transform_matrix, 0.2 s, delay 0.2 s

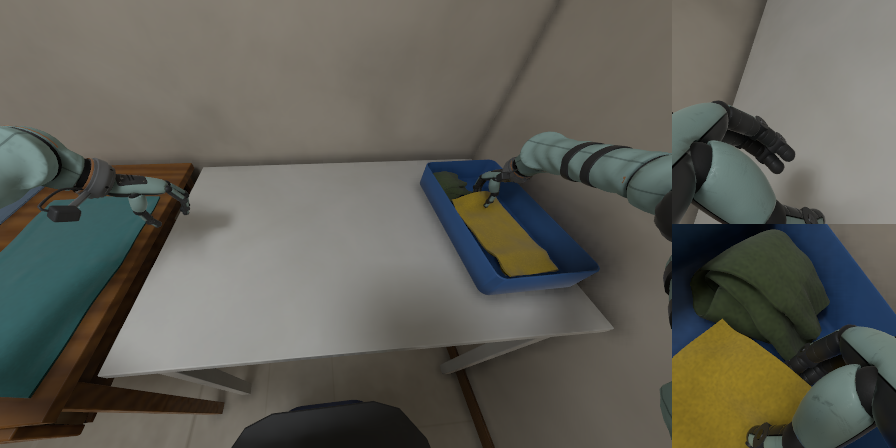R 634 -499 42, -21 -1 -98, 98 1 -21, 30, tips 13 18 104, 18 61 106, 3 60 106. L 539 299 141, 0 0 -100, -64 77 0, 41, tips 12 -13 105, 18 -66 105, 4 -65 105. Base. Head -6 37. Camera 187 -9 494, 65 -8 -76, -10 -100 2
right matrix: -0.016 0.978 -0.209 0.634 1.000 0.014 -0.009 -0.499 -0.006 -0.209 -0.978 0.042; gripper: 0.030; thumb: 0.013 0.018 0.104; index: 0.018 0.061 0.106; middle: 0.003 0.060 0.106
left matrix: -0.771 -0.637 -0.004 0.539 -0.637 0.771 0.002 0.299 0.002 0.004 -1.000 0.141; gripper: 0.041; thumb: 0.012 -0.013 0.105; index: 0.018 -0.066 0.105; middle: 0.004 -0.065 0.105
base: 0.000 0.000 0.000
head: -0.099 0.650

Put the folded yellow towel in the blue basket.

right matrix: -0.016 0.981 -0.195 0.637 1.000 0.015 -0.007 -0.499 -0.004 -0.196 -0.981 0.079; gripper: 0.038; thumb: 0.013 0.014 0.104; index: 0.018 0.065 0.105; middle: 0.004 0.064 0.105
left matrix: -0.771 -0.637 -0.004 0.539 -0.637 0.771 0.001 0.299 0.003 0.003 -1.000 0.141; middle: 0.004 -0.066 0.105
